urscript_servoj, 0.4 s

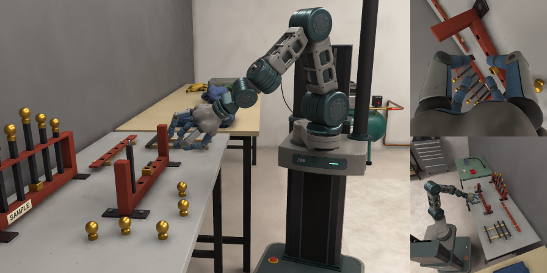R joints -21 60 9 132 34 -5 -76, 426 -361 136, 9 -81 -58, 92 29 -26, 53, tips 0 -36 157, 36 0 157, 0 36 157, -36 0 157. Torso joints 533. Base. Camera 1462 195 452, -88 -40 -26, -40 91 -3
servoj([-0.3604, 1.0549, 0.1549, 2.3004, 0.5973, -0.0849, -1.3256])
rq_move(171)
set_thumb([0.000, -0.036, 0.157])
set_index([0.036, 0.000, 0.157])
set_middle([0.000, 0.036, 0.157])
set_ring([-0.036, 0.000, 0.157])
set_torso([0.533])
set_base([0.000, 0.000, 0.0000])

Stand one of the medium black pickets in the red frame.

servoj([-0.1542, 1.2083, -0.0549, 2.3403, 0.3011, 0.1872, -1.4222])
set_ring([-0.037, 0.000, 0.157])
set_base([0.000, 0.000, -0.0003])
